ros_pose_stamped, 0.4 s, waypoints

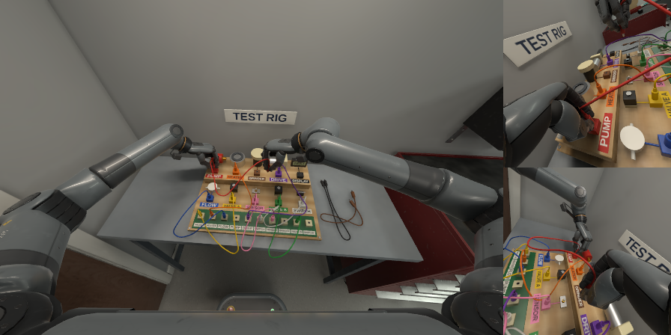R 530 -61 191, -8 22 -97, 64 76 12, 1, tips 15 37 123, 24 52 125, 6 57 125, -14 43 56. L 623 172 90, -12 -21 -97, -52 84 -11, 0, tips 16 -40 122, 25 -59 126, 6 -46 120, -14 -43 56. Base. Head 0 49. Camera 128 0 642, 66 0 -75, 0 -100 0
right_pose: {position: {x: 0.5300, y: -0.0615, z: 0.1909}, orientation: {x: -0.333, y: -0.936, z: -0.089, w: 0.074}}
right_gripper: {position: 0.0011}
right_thumb: {thumb_x: 0.0152, thumb_y: 0.0365, thumb_z: 0.1230}
right_index: {index_x: 0.0239, index_y: 0.0515, index_z: 0.1248}
right_middle: {middle_x: 0.0056, middle_y: 0.0568, middle_z: 0.1249}
right_ring: {ring_x: -0.0136, ring_y: 0.0429, ring_z: 0.0563}
left_pose: {position: {x: 0.6234, y: 0.1715, z: 0.0905}, orientation: {x: 0.266, y: -0.956, z: 0.084, w: 0.088}}
left_gripper: {position: 0.0000}
left_thumb: {thumb_x: 0.0161, thumb_y: -0.0396, thumb_z: 0.1219}
left_index: {index_x: 0.0246, index_y: -0.0595, index_z: 0.1261}
left_middle: {middle_x: 0.0056, middle_y: -0.0464, middle_z: 0.1202}
left_ring: {ring_x: -0.0136, ring_y: -0.0433, ring_z: 0.0561}
base: {forward: 0.0000, left: 0.0000, turn_left: 0.000}
head: {pan: 0.000, tilt: 0.848}

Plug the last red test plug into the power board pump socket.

right_pose: {position: {x: 0.5328, y: -0.0505, z: 0.1926}, orientation: {x: -0.314, y: -0.942, z: -0.107, w: 0.060}}
right_gripper: {position: 0.0000}
right_thumb: {thumb_x: 0.0192, thumb_y: 0.0586, thumb_z: 0.1142}
right_index: {index_x: 0.0229, index_y: 0.0399, index_z: 0.1195}
right_middle: {middle_x: 0.0056, middle_y: 0.0458, middle_z: 0.1192}
right_ring: {ring_x: -0.0135, ring_y: 0.0430, ring_z: 0.0563}
left_pose: {position: {x: 0.6236, y: 0.1715, z: 0.0903}, orientation: {x: 0.266, y: -0.956, z: 0.084, w: 0.087}}
left_thumb: {thumb_x: 0.0161, thumb_y: -0.0386, thumb_z: 0.1219}
left_index: {index_x: 0.0246, index_y: -0.0606, index_z: 0.1261}
left_middle: {middle_x: 0.0056, middle_y: -0.0475, middle_z: 0.1202}
left_ring: {ring_x: -0.0135, ring_y: -0.0433, ring_z: 0.0560}
